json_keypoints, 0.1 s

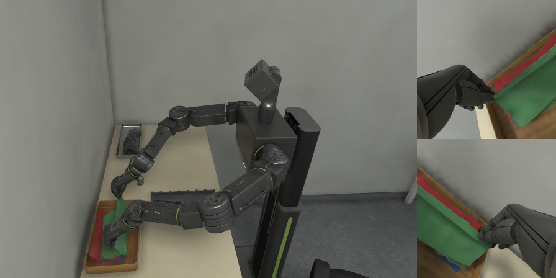R 646 7 119, 6 2 -100, 100 0 6, 0, tips 10 40 104, 18 39 105, 2 42 107, -11 39 103, -23 40 92. L 645 244 118, 6 -5 -100, -100 0 -6, 0, tips 13 -39 105, 18 -44 106, 5 -38 105, -11 -38 103, -23 -40 92. Base. Camera 479 1065 1069, -16 -84 -52, -99 14 7
{"right": {"points": [639.2, 4.8, 239.3, 635.8, 6.7, 118.9, 655.8, 6.7, 120.0], "thumb": [10.0, 40.2, 104.2], "index": [17.7, 39.1, 104.5], "middle": [1.9, 42.4, 106.8], "ring": [-10.7, 38.5, 102.6], "little": [-23.1, 40.2, 92.0]}, "left": {"points": [638.6, 249.7, 237.9, 635.4, 243.7, 117.6, 655.3, 243.6, 118.8], "thumb": [13.2, -38.9, 104.6], "index": [18.3, -44.0, 106.1], "middle": [4.7, -37.7, 105.2], "ring": [-10.6, -37.8, 102.5], "little": [-23.4, -39.8, 91.8]}, "base": [0.0, 0.0, 0.000]}

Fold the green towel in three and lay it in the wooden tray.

{"right": {"points": [651.9, 4.5, 226.3, 649.3, 6.7, 105.9, 669.3, 6.6, 107.2], "thumb": [16.6, 67.5, 90.6], "index": [15.7, 24.3, 97.0], "middle": [4.1, 30.9, 101.4], "little": [-23.1, 40.7, 91.9]}, "left": {"points": [651.0, 250.2, 224.7, 648.9, 243.5, 104.5, 668.9, 243.4, 105.8], "thumb": [15.7, -66.0, 90.7], "index": [16.3, -26.2, 98.6], "middle": [4.1, -30.5, 101.0], "little": [-23.6, -39.9, 91.7]}}
